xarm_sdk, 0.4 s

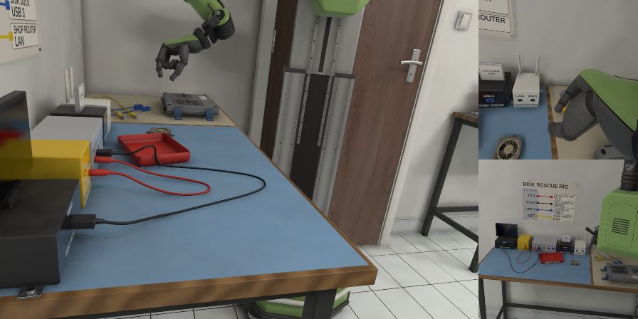R 293 -480 150, 43 -16 -89, -8 -99 14, 10, tips 15 30 124, 16 64 125, 6 44 74, -10 40 66. Base. Camera 1301 -195 268, -94 -5 -33, -9 99 10
arm.set_servo_cartesian([293.3, -480.5, 149.8, 170.8, -25.7, -0.5])
arm.set_gripper_position(85)
arm.move_thumb(15.3, 29.5, 123.9)
arm.move_index(15.6, 64.4, 124.9)
arm.move_middle(6.3, 43.7, 73.6)
arm.move_ring(-9.8, 40.3, 65.8)
base.move(0.0, 0.0, 0.0)

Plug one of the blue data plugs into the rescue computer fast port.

arm.set_servo_cartesian([344.2, -477.6, 107.0, 181.7, -25.1, 15.1])
arm.set_gripper_position(96)
arm.move_thumb(14.8, 28.0, 124.9)
arm.move_index(15.4, 65.7, 125.2)
arm.move_middle(6.3, 43.5, 73.1)
arm.move_ring(-9.8, 40.4, 66.5)
